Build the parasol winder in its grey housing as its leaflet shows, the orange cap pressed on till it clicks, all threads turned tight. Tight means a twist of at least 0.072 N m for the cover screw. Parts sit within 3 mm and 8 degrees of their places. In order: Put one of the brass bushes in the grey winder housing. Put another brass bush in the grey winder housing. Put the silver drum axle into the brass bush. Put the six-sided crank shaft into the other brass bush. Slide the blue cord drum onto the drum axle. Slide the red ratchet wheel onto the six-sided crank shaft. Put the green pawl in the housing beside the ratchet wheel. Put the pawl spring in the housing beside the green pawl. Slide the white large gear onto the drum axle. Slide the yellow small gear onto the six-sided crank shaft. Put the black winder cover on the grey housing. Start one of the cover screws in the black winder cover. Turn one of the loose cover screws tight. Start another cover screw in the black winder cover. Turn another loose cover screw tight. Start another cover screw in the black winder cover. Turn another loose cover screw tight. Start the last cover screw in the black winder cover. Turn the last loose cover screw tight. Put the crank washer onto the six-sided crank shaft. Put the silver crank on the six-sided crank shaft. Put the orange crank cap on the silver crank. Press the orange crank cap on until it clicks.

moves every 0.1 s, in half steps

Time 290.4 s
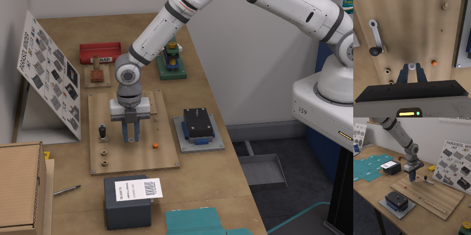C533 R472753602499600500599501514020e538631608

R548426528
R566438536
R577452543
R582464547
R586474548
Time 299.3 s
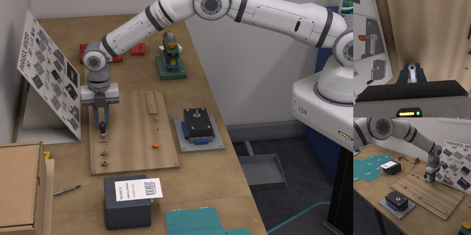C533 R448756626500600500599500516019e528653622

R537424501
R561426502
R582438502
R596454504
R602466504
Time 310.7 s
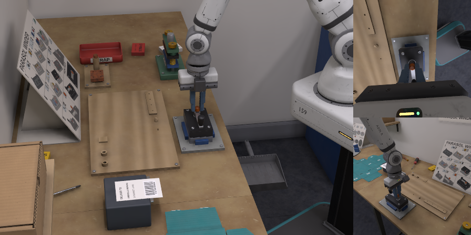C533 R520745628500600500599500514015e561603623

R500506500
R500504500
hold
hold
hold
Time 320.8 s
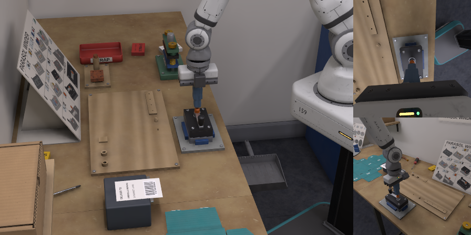C533 R520742627500600500599500514000e564601623

hold
R500508500
R500514500
R500520500
R502522499
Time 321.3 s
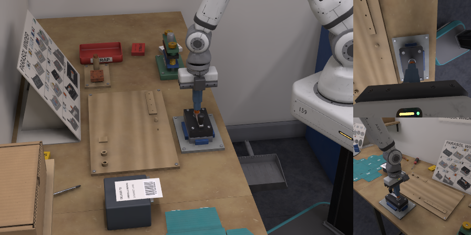C533 R520744628499600500599501513000e562603623

R502524499
hold
hold
hold
hold
R501524502
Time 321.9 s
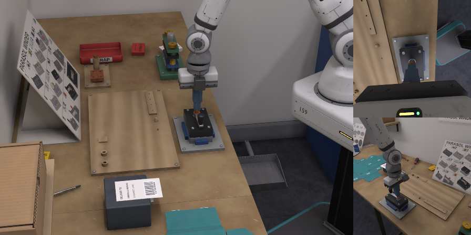C533 R520744628499600500599501514000e562603623

R503522503
R503512503
R503498500499500498540
R502476499499500498540
R500452500500500500540
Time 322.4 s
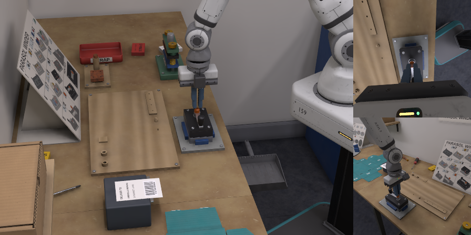C533 R520740628500600500599500514011e564602623

R501430502500500500540
R500422500500500500540
R500430500500500500540
R500444500500500500536
R498462501
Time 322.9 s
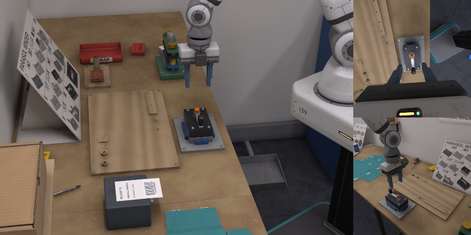C533 R520723628499600500599501514056e578593622

R498476501
R500486500
R500492500
R500496500
hold
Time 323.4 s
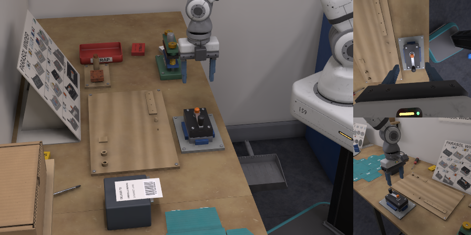C533 R520720628500600500599500514069e580591621

hold
hold
R502516499500500500497
R502536499
R499558498500500500497
R499570498
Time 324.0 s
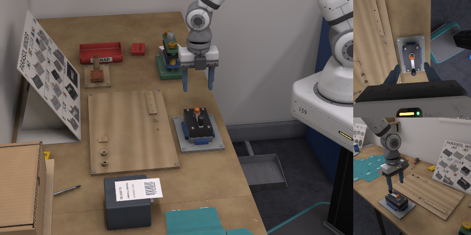C533 R520729628500600500599500514064e575594622

R499570498500500500497
R499562498
R500550500500500500497
R500540500
R500528500500500500497
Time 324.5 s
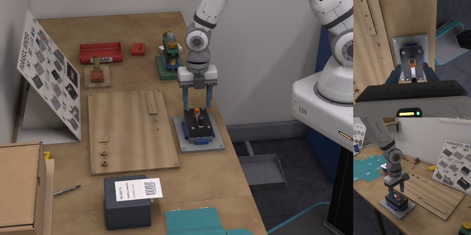C533 R520744628500600500599500514055e563602623

R500518500
R500512500500500500497
R500508500
R500502500501500502497
hold
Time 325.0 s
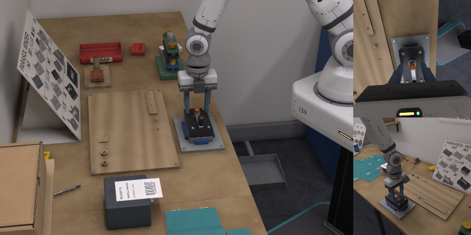C533 R520746628500600500599500513049e561604623

R500500500500500500497
R500500500
R500500500500500500497
hold
R500500500500500500497
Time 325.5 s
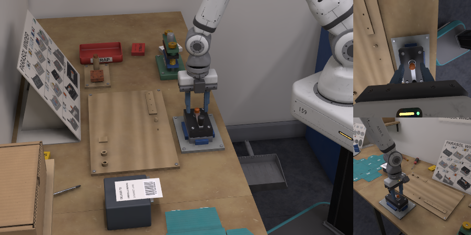C533 R520746628500600500599500513040e561604623

hold
R500500500500500500497
hold
R500500500500500500497
hold
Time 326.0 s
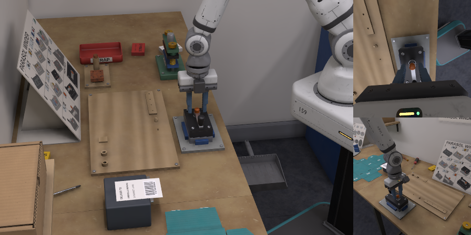C533 R520746628500600500599500513034e561604623

R500498500500500500497
hold
R500500500500500500497
hold
R500500500500500500497
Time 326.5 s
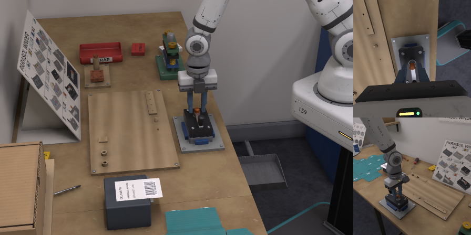C533 R520746628500600500599500513025e561604623

hold
R500500500500500500497
hold
R500500500500500500497
hold
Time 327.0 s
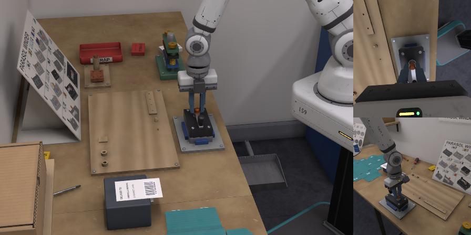C533 R520746628500600500599500513019e561604623

R501498502500498500497
hold
R500500500500500500497
hold
R500500500500500500497
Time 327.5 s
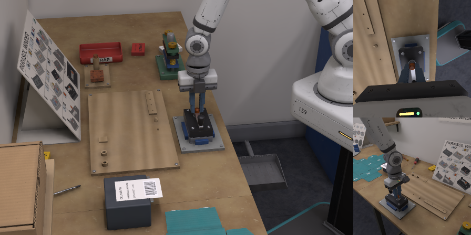C533 R520746628500600500599500514015e561604623

R500500500500500500497
hold
R500500503500500500497
hold
R501500504
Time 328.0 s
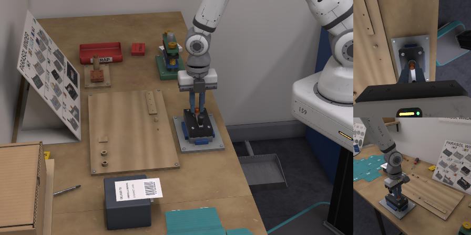C533 R520746628500600500599500514015e561604623

hold
hold
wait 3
R500500500500500500508
hold
hold
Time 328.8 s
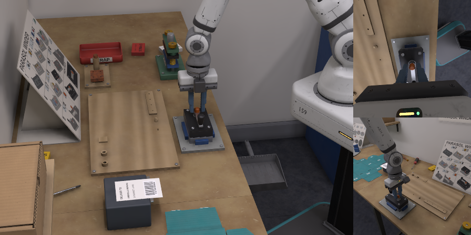C533 R520746628500600500599500514023e561604624

hold
R500492500500500500540
R500478500500500500540
R502462499500500500538
R502446499
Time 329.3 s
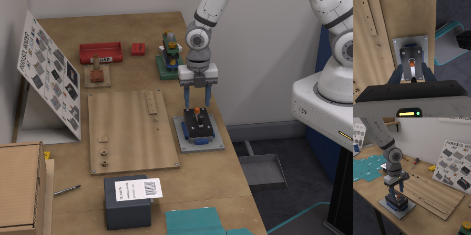C533 R520740628500600500599500514054e564601623

R500434500
R498426501
R500430500
R500444500
R500462500
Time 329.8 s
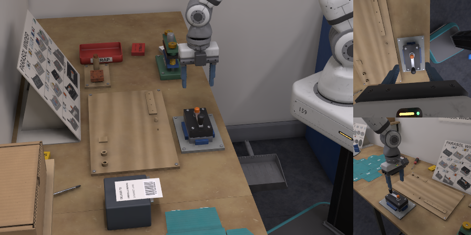C533 R520723628500600500599500514070e577593622

R500474500
R500484500
R500490500
hold
R500498500
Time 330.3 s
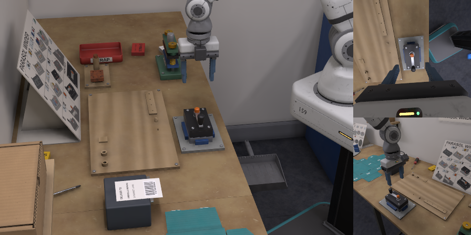C533 R520720628500600500599500514070e581591621

hold
hold
hold
hold
hold
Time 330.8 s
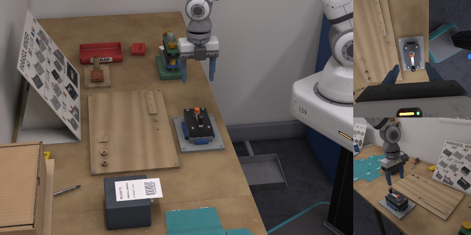C533 R520720628500600500599500514070e581591621

hold
hold
hold
hold
hold
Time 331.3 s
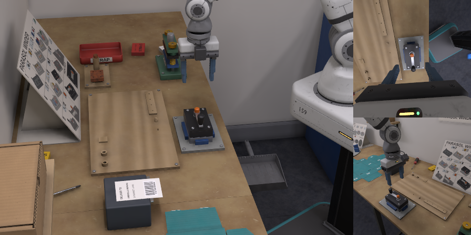C533 R520720628500600500599500514070e581591621

done
